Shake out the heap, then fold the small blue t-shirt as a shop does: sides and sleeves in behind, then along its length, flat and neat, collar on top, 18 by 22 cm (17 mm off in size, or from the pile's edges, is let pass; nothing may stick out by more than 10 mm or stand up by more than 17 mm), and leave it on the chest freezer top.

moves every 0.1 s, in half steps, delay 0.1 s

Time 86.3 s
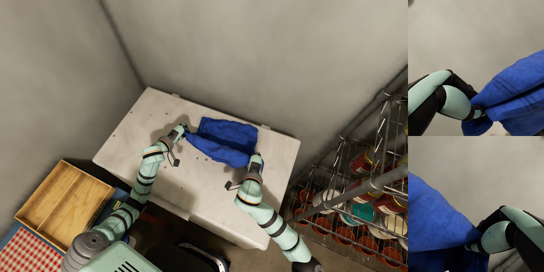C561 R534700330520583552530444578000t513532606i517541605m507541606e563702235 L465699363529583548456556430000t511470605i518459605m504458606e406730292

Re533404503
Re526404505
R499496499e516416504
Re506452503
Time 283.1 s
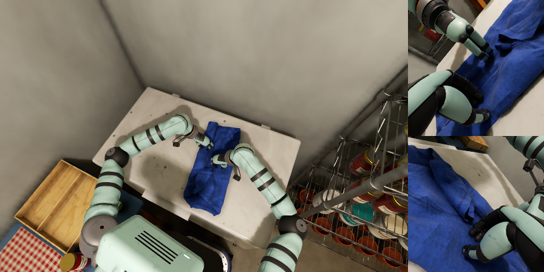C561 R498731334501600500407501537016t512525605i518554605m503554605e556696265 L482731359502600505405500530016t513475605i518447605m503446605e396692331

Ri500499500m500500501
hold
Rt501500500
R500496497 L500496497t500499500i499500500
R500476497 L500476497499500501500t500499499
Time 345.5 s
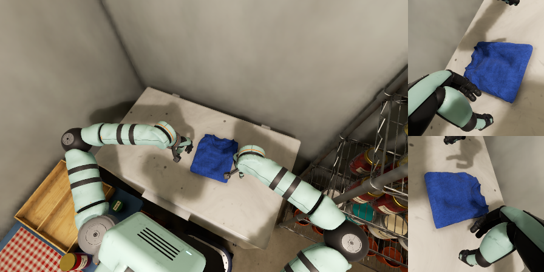C561 R517697317506595470483530594034t513516605i518562605m503562605e571647255 L463697336479595478434469432035t513484604i518437606m503437605e382649329

hold
hold
hold
R496498499500494500500 L501496496501506499500
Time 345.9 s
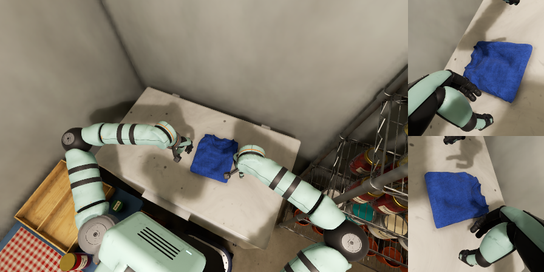C561 R517697317506595470483531594034t513516605i518562605m503562605e571647255 L463697336478595477434469431035t513484604i518437606m503437605e382649329

R492498500501488501500 L504498496503514497500
R490500502506482503500 L505500494503520494500
R487502502507476504500 L507502493504526493500
R484504502507474504500 L508504494504528493500
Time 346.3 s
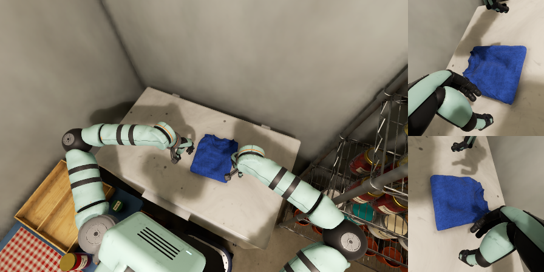C561 R516698318507596473472528592034t513516605i518562605m503562605e571649255 L464698336479596482426472439035t513484604i518437606m503437605e381650329

R484506502507474504500 L508506494503528491500
R484510502507474504500 L510508493503530491500
R483510503507474504500 L510510493504530493500
R484512502507474504500 L510512493504528493500
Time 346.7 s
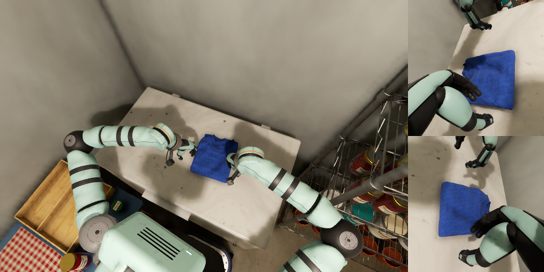C561 R512700319509598480453522586034t513516605i518562605m503562605e572654256 L466700335481598489412478457035t513484604i518437606m503437605e380655330

R486512503507474504500 L511514494504528493500
R486514503507474504500 L511514494504528493500
R483516503509476505500 L510514493503528491500
R483518503507476504500 L510516493503528491500
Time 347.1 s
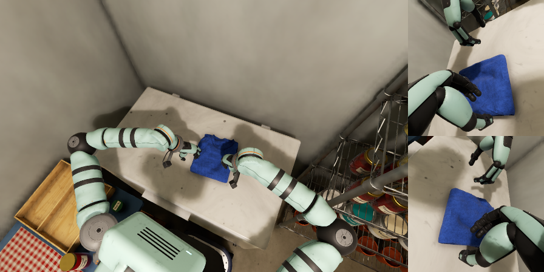C561 R509704320510599487436516576034t513516605i518562605m503562605e572660257 L469704334485599496404484477035t513484604i518437606m503437605e379660331

R486518503507474504500 L511518494501530493500
R486522503506472505500 L511522494500530492500
R485526505506472508500 L511526494500528492500
R486530506506472508500 L513530495500528492500
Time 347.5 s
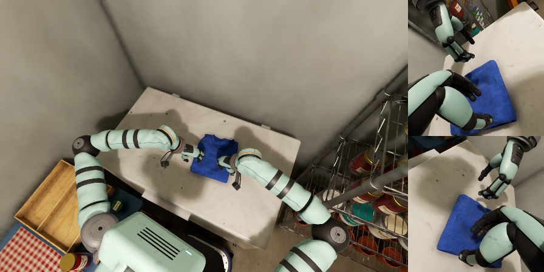C561 R505709322507600494422510562034t513516605i518562605m503562605e572667259 L471709334491600499400491499035t513484604i518437606m503437605e379666331

R485534505504470507500 L513536495500528492500
R485540505504472507500 L513540495500528492500
R485542505504474507500 L513540495500528492500
R487534505503478506500 L510534495498522493500
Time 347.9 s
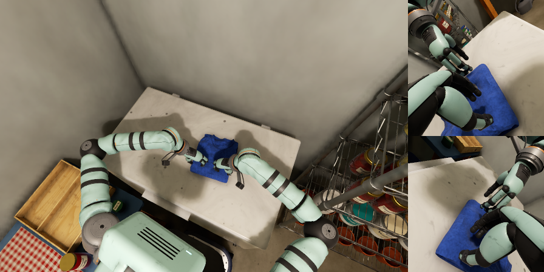C561 R502718323502600498410503543034t513516605i518562605m503562605e570677261 L474718333497600500402497521035t513484604i518437606m503437605e381674332

R492522503504484504500 L507524496498516496500
R496510499503492503500 L503510497
L501500496501502499500
R500498497 L500496497
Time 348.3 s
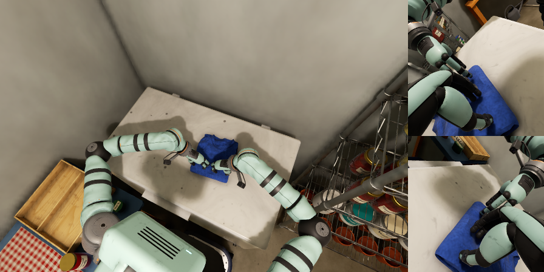C561 R500722324500600500406500534034t513516605i518562605m503562605e568684262 L476722333500600500405500530035t513484604i518437606m503437605e382680332

hold
hold
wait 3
R500496500
hold
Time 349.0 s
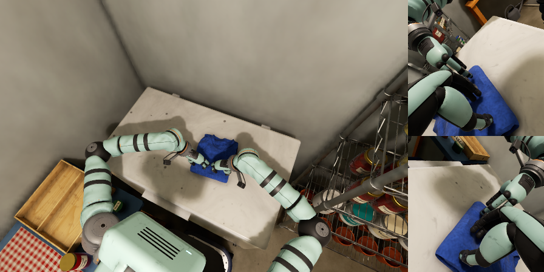C561 R500722324500600500406500534034t513516605i518562605m503562605e568684262 L476722333500600500405500530035t513484604i518437606m503437605e382680332

hold
hold
R500504494 L500506497
R500512494 L500512494
R500514497 L498512496
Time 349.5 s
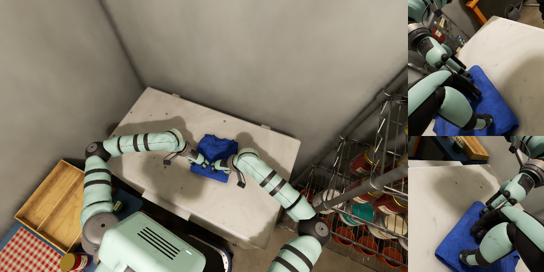C561 R500723325500600500406500534034t513516605i518562605m503562605e568684262 L476723333500600500405500530035t513484604i518437606m503437605e382681332

R500510497 L500508497
R498506496 L500506497
R500504494 L500504494
R500502494 L498504493
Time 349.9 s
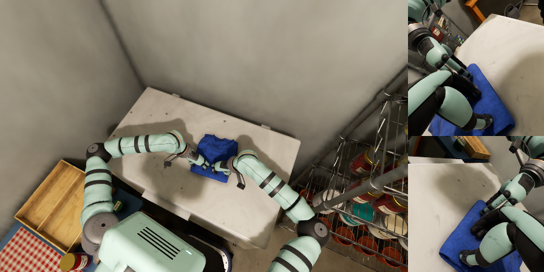C561 R500726324500600500406500534034t513516605i518562605m503562605e568686261 L476726333500600500405500530035t513484604i518437606m503437605e382682332

R498502493 L498502493
R498502493 L498500493
R498502493 L498502493
R498502493
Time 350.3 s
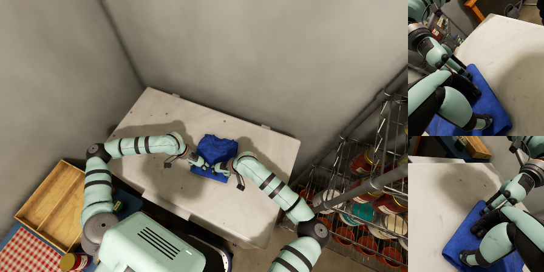C561 R500727323500600500406500534034t513516605i518562605m503562605e568686261 L475727332500600500405500530035t513484604i518437606m503437605e382683331

R498500493 L500500494
R500500494 L498502493
R498502496 L498502493
R498504496 L498502496
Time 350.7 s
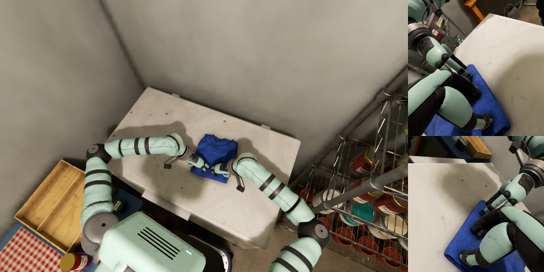C561 R500728322500600500406500534034t513516605i518562605m503562605e568687260 L475728331500600500405500530035t513484604i518437606m503437605e381683331

R498504496 L498504496
R498504496 L500506497
R498504496 L500504497t500501500
R500502497 L500502497
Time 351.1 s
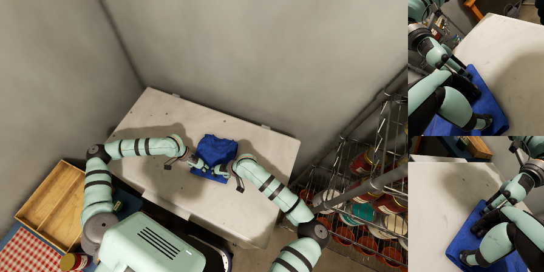C561 R499729322500600500406500534034t513516605i518562605m503562605e568688260 L475729331500600500405500530035t513484604i518437606m503437605e381684331

L500502497
R500500497 L500500497
hold
Rm501500500 Lt500501500
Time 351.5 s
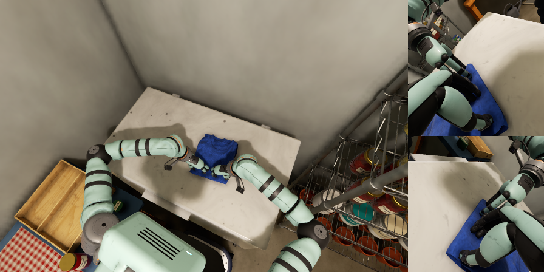C561 R499730322500600500406500534034t513516605i518562605m504562605e568688260 L475730330500600500405500530035t513484604i518437606m503437605e381684331

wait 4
Lm500500501
R500500497 L500500497
Rm499500500
R500500497i500500499
L499500499
hold
hold
Ri500500501
Lm500500499
L500498497t501502501
R500496500i501500500m501500500 L500494497
R500492500 L499492499
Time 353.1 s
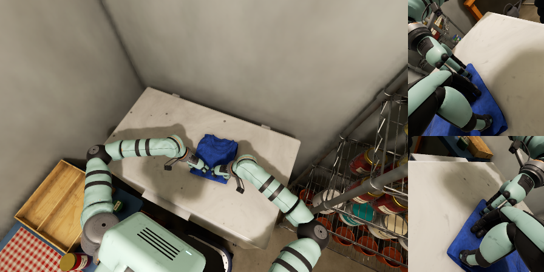C561 R499730322500600500406500534033t513516605i517562605m503562605e568689260 L475730330500600500405500530035t512485604i518437606m503437605e381685331

R500488497 L499488499
R500482497 L500482497
R500476497 L500476497
R500470497i499500500 L500470497t500499500
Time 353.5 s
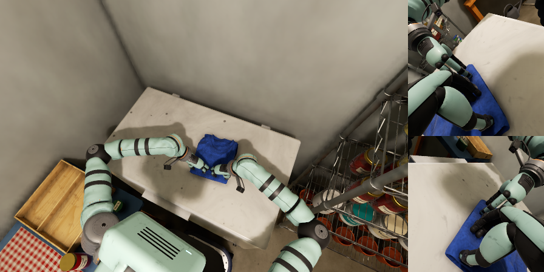C561 R499728322500600500406500534034t513516605i518562605m504562605e568687260 L475728330500600500405500530037t513486605i518436606m503437605e381683331

R500464497 L501464499t500499499
R499462499 L501462499
R499474499m499500500 L500474497
R500490497 L499490499
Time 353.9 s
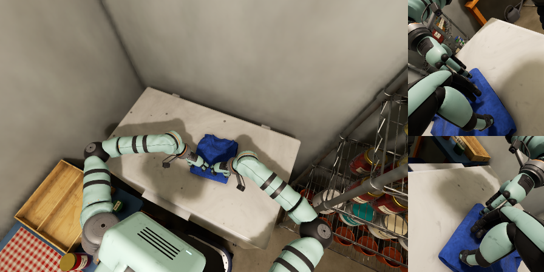C561 R499721322500600500406500534034t513516605i517562605m504562605e569683261 L475721330500600500405500530036t513485605i518436606m503437605e381679332

hold
hold
R504490507501500499500 L499488499500494503500
R512482517 L497478497502488504500
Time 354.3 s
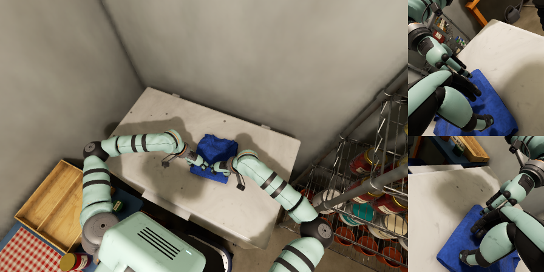C561 R499720322500600500406500534034t513516605i517562605m503562605e569682261 L475720331500600500405500530036t513485604i518436606m503437605e381679332

R516474526501502499500 L494468500500480506500
R521472533504506498500 L492462500500474508500
R522470538504506498500 L490462502500472508500
R522474538504504498500 L490464502502472507500
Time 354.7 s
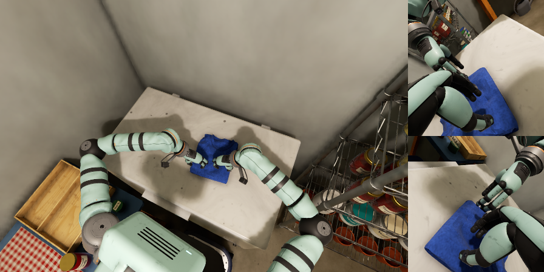C561 R503716328501600501407500536034t513516605i517562605m503562605e568680263 L474714331495600500401495516036t513485604i518436606m503437605e380673332

R521480536504504498500 L492466503502472507500
R521484536504506498500 L490468505500472508500
R519488535504506498500 L489472503500472508500
R518492533506504497500 L489476503500472508500
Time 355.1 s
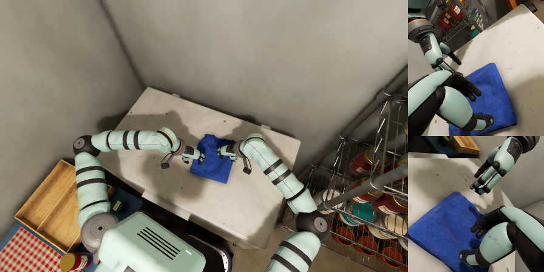C561 R507712337502600504408500539034t513516605i517562605m503562605e565677266 L471708332489599499401489495036t513485604i518436606m503437605e380665331

R518496533506504497500 L489478506497474509500
R518498533504504498500 L489478506496474507500
R519500532504506498500 L489480506497472509500
R518500531506506497500 L486482506497472509500
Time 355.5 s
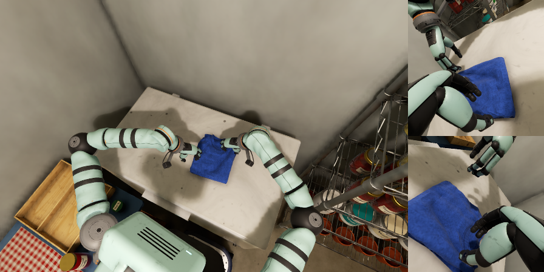C561 R511711345503600506409500542034t513516605i517562605m503562605e561677269 L468703334484599494405483474036t513485604i518436606m503437605e379660331

R518500531506504497500 L486482506499472507500
R515500531506504497500 L487482507499472507500
R515502531506504497500 L487484507496472507500
R515504531506504497500 L486486509496472507500
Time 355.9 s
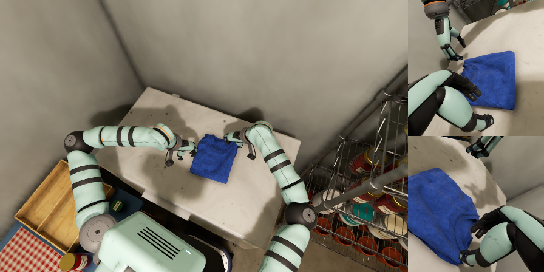C561 R515712353505599509411500545034t513516605i517562605m503562605e558677272 L465700335481597488414477454036t513485604i518436606m503437605e380655330

R516506529504506498500 L485488510497472509500
R516508526504506498500 L486490509497474509500
R512506519 L490492507497480506500
R509504514503502497500 L492496503499484504500
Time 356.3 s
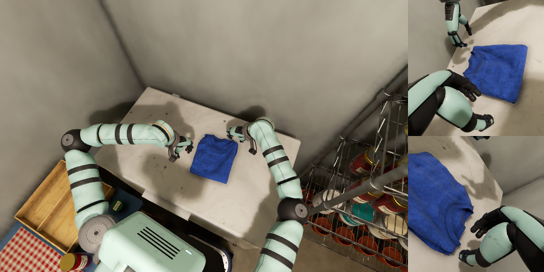C561 R519714361507599512413500548034t513516605i517562605m503562605e553678275 L462698338478596481427471438036t513485604i518436606m503437605e380651329

L494498500
R501498499 L499496499
hold
hold
